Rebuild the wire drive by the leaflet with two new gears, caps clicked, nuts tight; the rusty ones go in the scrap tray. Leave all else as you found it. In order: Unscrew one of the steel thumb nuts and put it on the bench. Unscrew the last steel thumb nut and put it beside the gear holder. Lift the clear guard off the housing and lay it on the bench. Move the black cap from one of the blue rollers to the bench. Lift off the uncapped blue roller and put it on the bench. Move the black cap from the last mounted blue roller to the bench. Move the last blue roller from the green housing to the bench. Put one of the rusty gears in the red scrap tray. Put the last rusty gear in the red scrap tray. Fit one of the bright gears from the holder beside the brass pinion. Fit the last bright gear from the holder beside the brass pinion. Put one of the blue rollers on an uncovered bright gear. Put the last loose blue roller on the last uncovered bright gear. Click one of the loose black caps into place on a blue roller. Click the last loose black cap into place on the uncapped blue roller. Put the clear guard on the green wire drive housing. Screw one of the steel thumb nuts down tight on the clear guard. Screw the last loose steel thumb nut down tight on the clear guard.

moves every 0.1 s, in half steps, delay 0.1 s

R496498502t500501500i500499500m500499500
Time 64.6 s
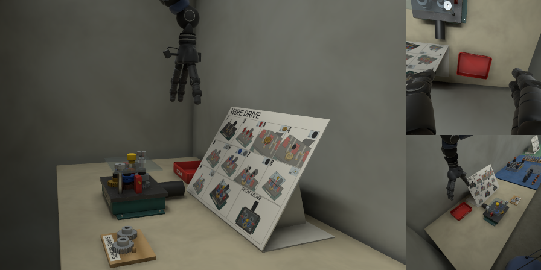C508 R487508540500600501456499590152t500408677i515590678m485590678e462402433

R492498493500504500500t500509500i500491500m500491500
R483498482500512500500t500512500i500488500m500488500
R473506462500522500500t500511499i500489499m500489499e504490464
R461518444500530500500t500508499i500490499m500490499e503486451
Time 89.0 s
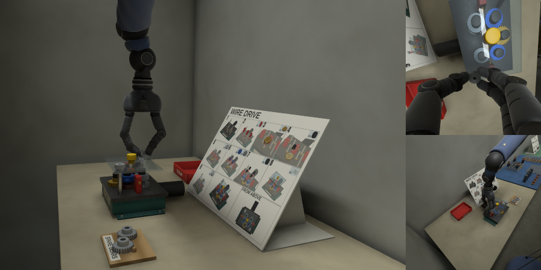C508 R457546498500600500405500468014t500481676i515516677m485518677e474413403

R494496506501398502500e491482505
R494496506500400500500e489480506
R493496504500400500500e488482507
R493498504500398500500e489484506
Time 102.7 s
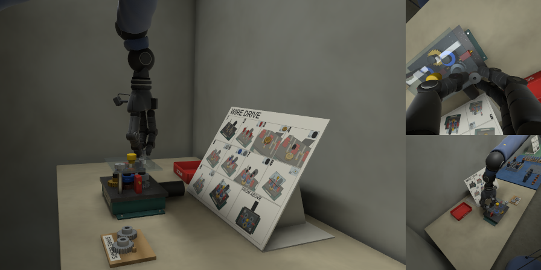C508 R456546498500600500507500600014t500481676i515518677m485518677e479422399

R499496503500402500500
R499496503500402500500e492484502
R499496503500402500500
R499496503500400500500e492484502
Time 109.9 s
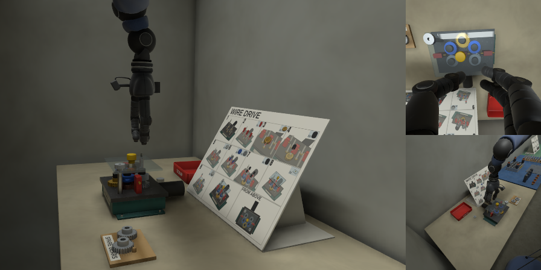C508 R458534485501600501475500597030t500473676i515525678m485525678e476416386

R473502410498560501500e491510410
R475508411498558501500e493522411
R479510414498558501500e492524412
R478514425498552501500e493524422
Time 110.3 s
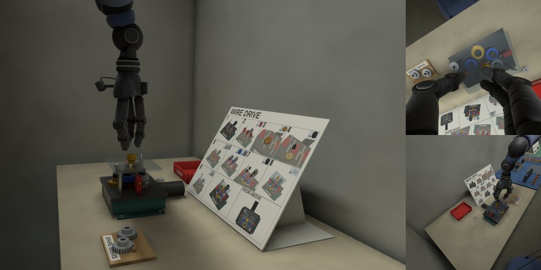C508 R453535466501600501518499598030t500473676i515525678m485525678e472416368

R481514442498540501500
R487512466498524501500
R493510488
R497506499498502501500
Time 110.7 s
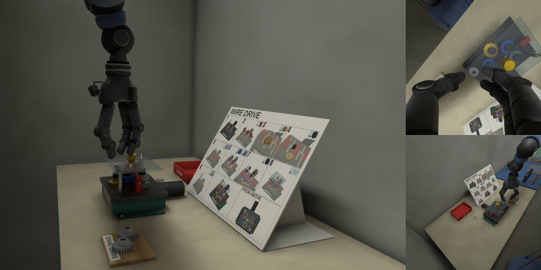C508 R450539456500600500543500590030t500473676i515525678m485525678e471420355

hold
R497498499
hold
hold
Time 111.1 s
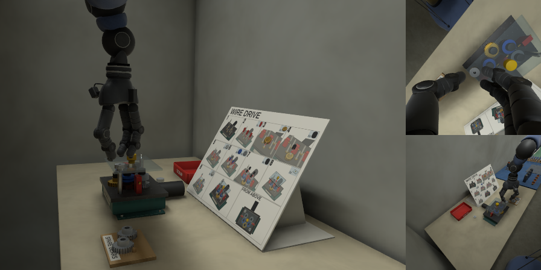C508 R450539455500600500543500590030t500473676i515525678m485525678e471420355

R496506502
R496516502
R498522501
R498520501
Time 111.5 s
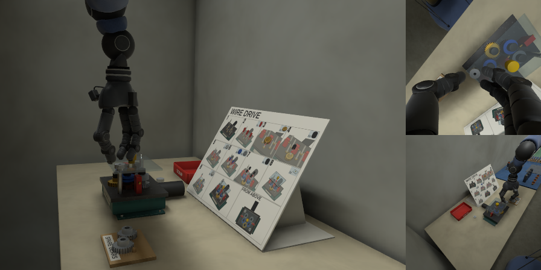C508 R450542456499600500543500590030t500473676i515525678m485525678e472422356

R496518500
R496516500
R496510500
R498502501
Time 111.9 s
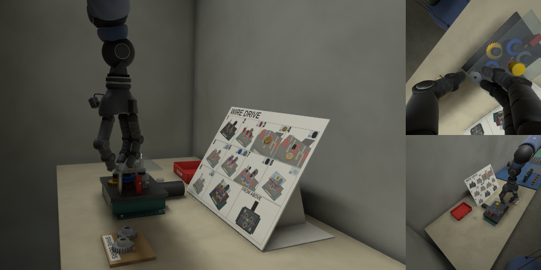C508 R450546455499600500543500590030t500473676i515525678m485525678e474425357

hold
Rt500504500i500495500m500495500
Rt500510500
Ri500495500m500494500
Rt500505500i500495500m500494500
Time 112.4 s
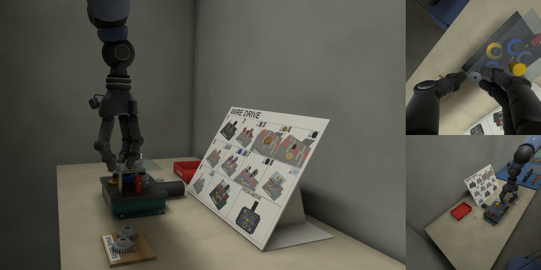C508 R450546455500600500543500590020t500479676i515521678m485521678e474425357

Rt500501500i500498500m500498500
Rt500504498i500496498m500497498
Rt500509496i500494497m500494497
Rt500512495i500491496m500491496
Ri500492497m500492497
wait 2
R496496502500490500500e497498495
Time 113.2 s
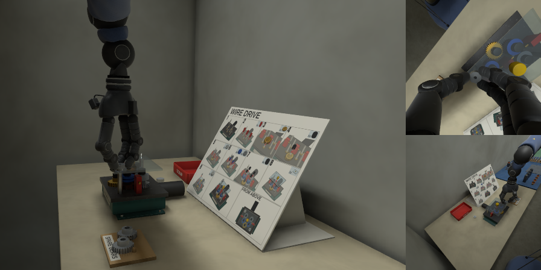C508 R450546455500600500543500590015t500482676i515519678m485519677e474425357

R498496501500474500500e496496493
R498496501500446500500
R498496501500420500500
R499496503500406500500e499500494
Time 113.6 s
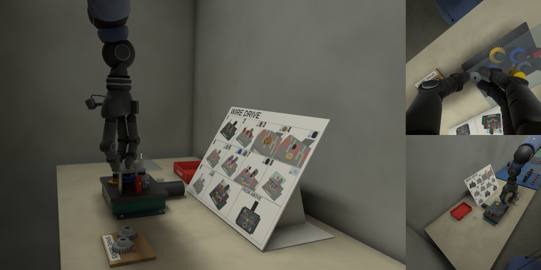C508 R450546455500600500509500600015t500482676i515519678m485519677e473424357

R499496503500400500500
R499496503500402500500e498500492
R499496503500404500500
R497496504500402500500e499500494
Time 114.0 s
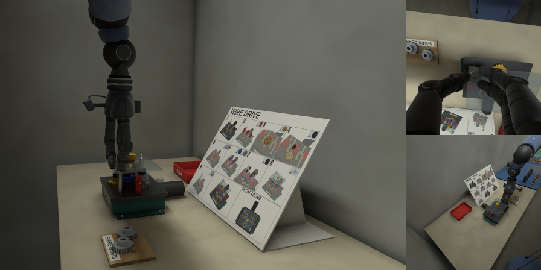C508 R451546456500600500441500581015t500482676i515519678m485519677e473424357

R497496504500402500500
R496496502500402500500e499500494
R496496502500404500500
R496496502500402500500e498498496
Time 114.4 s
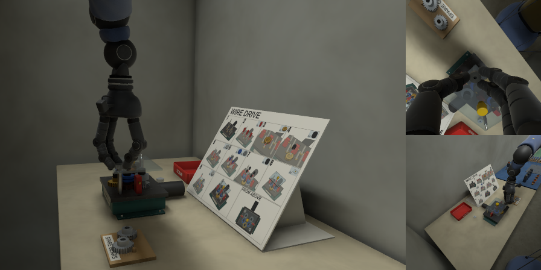C508 R451546456500600500403500523015t500482676i515519678m485519677e473423358

R495496503500402500500
R495496503500402500500e498500496
R495498503500404500500
R494496501500404500500e499500498
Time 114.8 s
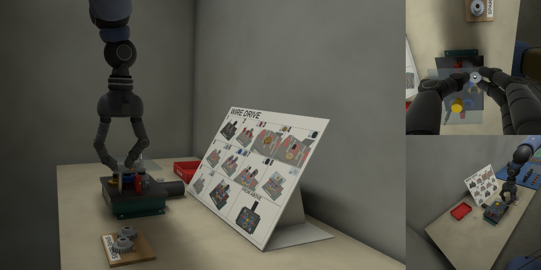C508 R451546457500600500411500454015t500482676i515519677m485518677e473422358

R496496500500402500500
R494496501498402501500e499498498
R494496501498404501500
R496496500500404500500e496498497
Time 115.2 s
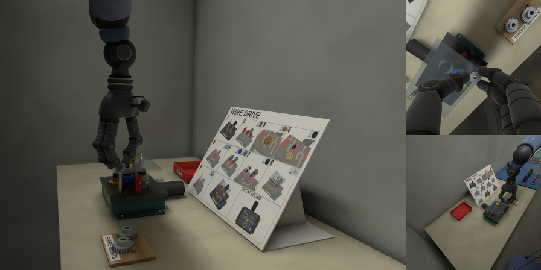C508 R450546457500600500455500411015t500482676i515519677m485518677e473421359

R495496498500404500500
R495496498500402500500e499500494
R495496498500402500500
R495496498500404500500e496500493
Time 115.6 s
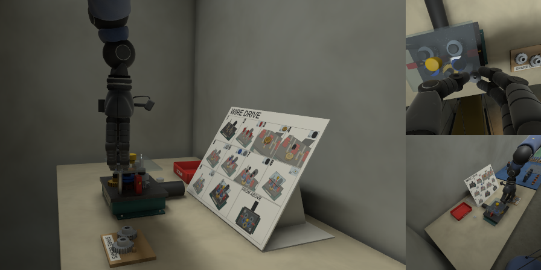C508 R450546457500600500533500405014t500482676i515519677m485518677e472420360

R496496497500404500500
R496496497500402500500e496498493
R496496497500402500500
R496496497498404501500
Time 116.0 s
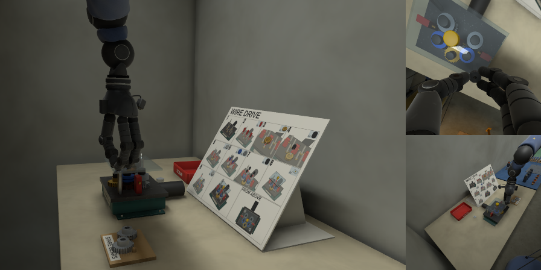C508 R449546457500600500586500449014t500482676i515519677m485518677e472419359

R498498496498404501500t500506498i500496499m500496499e499500494
R499496498500404500500t500501500i500499500m500499500
R497496499500412500500t500499500i500501500m500501500
R497498499500450500500t500498500i500503500m500503500
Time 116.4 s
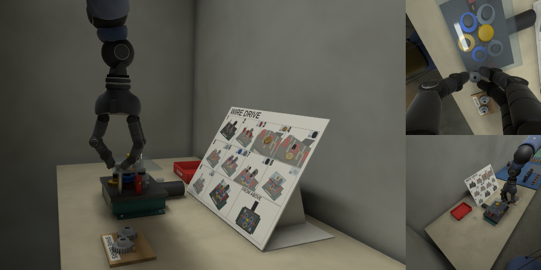C508 R449546456500600500599500515017t500480677i515520678m485519678e472419359

R498498501500496500500e497500495
R496498502499546498500e500500496
R497496504499580498500i500499500m500500499
R497498504500594500500m500499500e502508495
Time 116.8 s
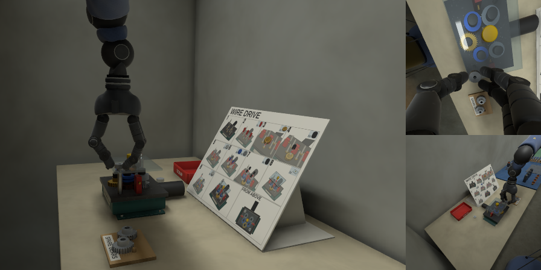C508 R449546456500600500600500492020t500479677i515522678m485521677e472419360

R499498503500598500500
R499498503499596498500e503504496
R499498503499596498500
R499496503502598499500t500500499e500508491
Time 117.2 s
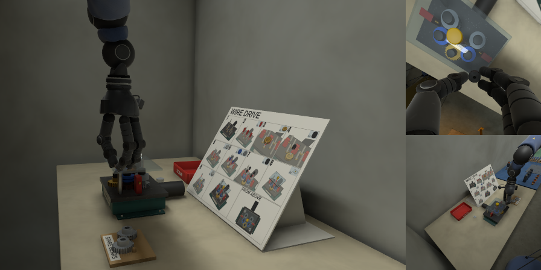C508 R450546457500600499570500428020t500478677i515521678m485520678e472420360

R499498503502596499500
R499496503500596500500e501506493
R498498501499596498500
R499496503499598498500e502508495
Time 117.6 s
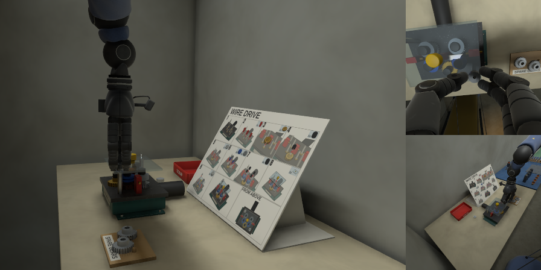C508 R450546457500600500507500400020t500478676i515521678m485520678e472420360

R500498500500600500500
R500498500500598500500t500501500e502508490
R500498500499598498500t500500501
R498498501499596498500e502504495
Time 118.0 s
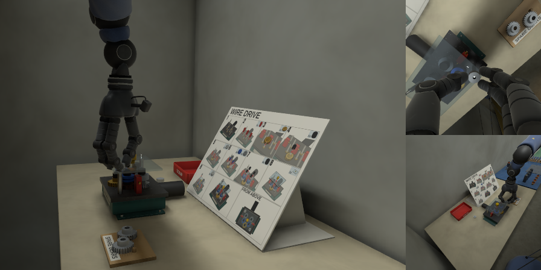C508 R451546457500600500439500421020t500478676i515521678m485520678e473421359

R497498499500596500500
R499496498500596500500m500501500e500508487
R499498498499596498500
R497498499499596498500e502506492
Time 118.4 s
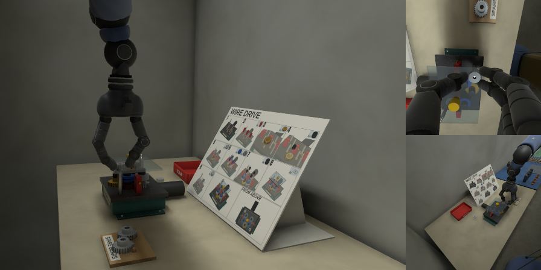C508 R451546456500600500402500480021t500478677i515521678m485521678e473422358

R497498499500596500500t500499500i500501500
R496498497500598500500e501508488
R496498497499596498500
R496496500499596498500t500499500m500501500e501504493
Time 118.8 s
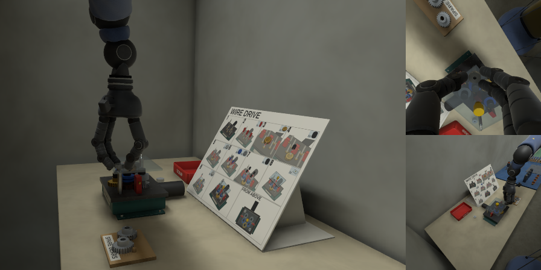C508 R451546456500600500408500540022t500477677i515521678m485521678e473423357

R496498500500596500500
R496498500500596500500e500506491
R495498498500598500500
R494496501499596498500i500501500e503506494
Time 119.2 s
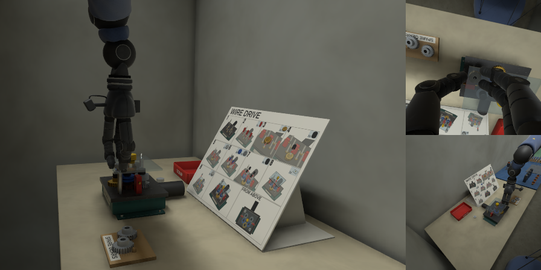C508 R450546456500600500465500594023t500476677i515522678m485522678e473423357

R494498501499596498500e503506494
R495498503502596499500
R495498503502596499500e500506491
R496496500500596500500
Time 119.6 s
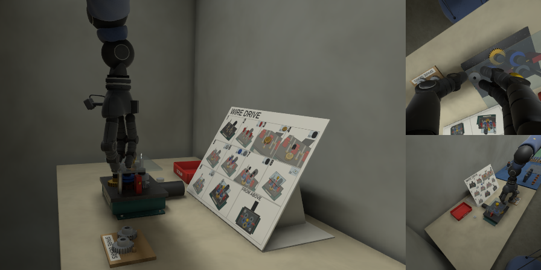C508 R450546456500600500533500594024t500476677i515522678m485522678e473424357

R496496502500592500500t500505500i500496500m500496500
R496498502500566500500e501506493
R496498502500536500500t500505500i500496500m500496500
Rt500501500i500500501m500499500
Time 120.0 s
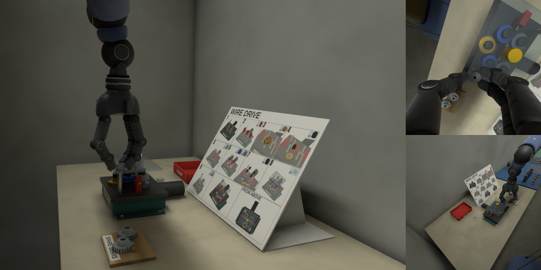C508 R449546456500600500574500568017t500480677i515520678m485520678e473424358

R496498502500504500500t500505498i500497499m500497499
Rt500509496i500494497m500494497
Rm500494498
R498498501500498500500i500494498m500493498
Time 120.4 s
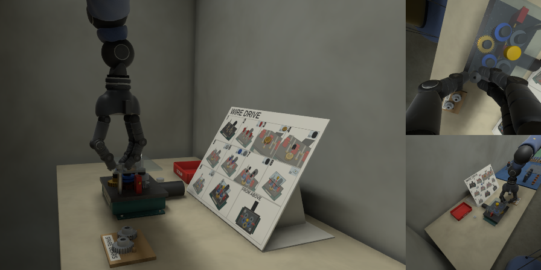C508 R449546456500600500575500566015t500481676i515519677m485519677e473424358

R498496501500488500500
R498496501500474500500m500494498
R498496501499446498500
R498496501500420500500e497500495
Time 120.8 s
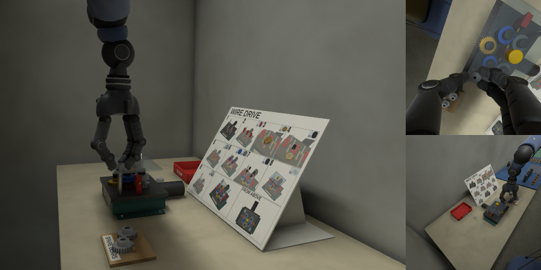C508 R450546456500600500560500580015t500481676i515519678m485518678e474425358

R500498500500406500500t500509497i500494498m500494498
R500496500500404500500t500511496i500493498m500493498e498500492
R500496500500402500500t500512495i500492497m500492497
R499496503500402500500e499500494
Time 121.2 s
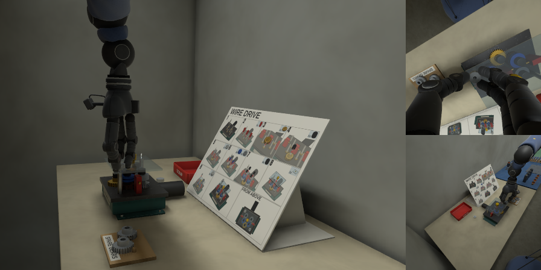C508 R450546455500600500495500600015t500482676i515519678m485518678e473424357

R499496503500402500500t500511496
R499496503500404500500e497500495
R499496503500402500500
R497496504500404500500e498500496
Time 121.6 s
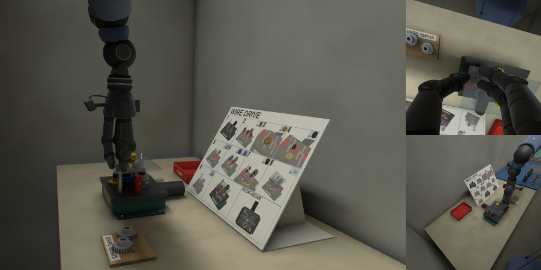C508 R451546456500600500431500572015t500481676i515518677m485518677e473423357

R497498504500402500500
R497496504500402500500e498498496
R497496504500404500500
R497496504499402498500e500500500
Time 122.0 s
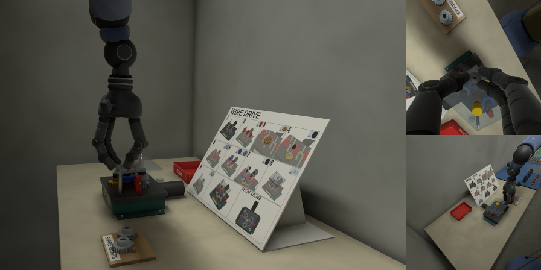C508 R451546456500600500401500510014t500481676i515518677m485518677e473423358

R497496504500402500500
R495496503500404500500e497498499
R495498503500402500500
R495496503500402500500e499498498
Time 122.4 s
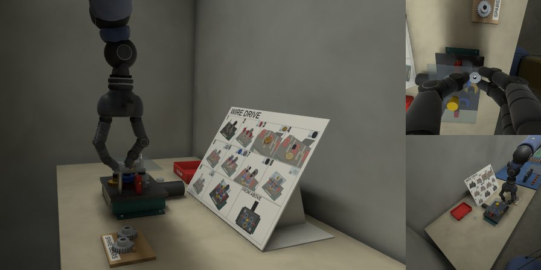C508 R451546457500600500418500443014t500481676i515518677m485518677e473422359

R495496503500402500500
R495496503500404500500e498500496
R494496501500404500500
R494496501500404500500e497500495
